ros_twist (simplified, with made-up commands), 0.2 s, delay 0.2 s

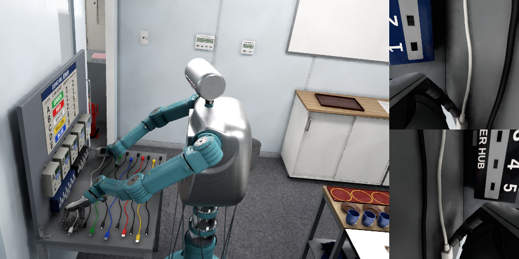R 582 -338 12, -1 -74 -67, 100 -1 0, 13, tips 15 27 124, 15 67 125, 6 43 74. L 588 246 13, 0 74 -67, -100 0 0, 13, tips 15 -27 124, 16 -66 125, 6 -44 74. Base. Camera 155 1372 1138, -4 -89 -46, -99 -1 10

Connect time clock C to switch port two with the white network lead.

right_twist: {linear: {x: 0.000, y: 0.001, z: -0.003}, angular: {x: 0.00, y: 0.00, z: 0.00}}
right_gripper: {position: 0.006}
right_thumb: {thumb_x: -0.003, thumb_y: 0.017, thumb_z: 0.000}
right_index: {index_x: 0.000, index_y: -0.019, index_z: 0.000}
right_middle: {middle_x: 0.000, middle_y: 0.000, middle_z: 0.000}
left_twist: {linear: {x: 0.000, y: -0.001, z: -0.005}, angular: {x: 0.00, y: 0.00, z: 0.00}}
left_gripper: {position: 0.006}
left_thumb: {thumb_x: -0.001, thumb_y: -0.017, thumb_z: 0.000}
left_index: {index_x: 0.002, index_y: 0.019, index_z: 0.000}
left_middle: {middle_x: 0.000, middle_y: 0.000, middle_z: 0.000}
cmd_vel: {linear: {x: 0.000, y: 0.000}, angular: {z: 0.00}}
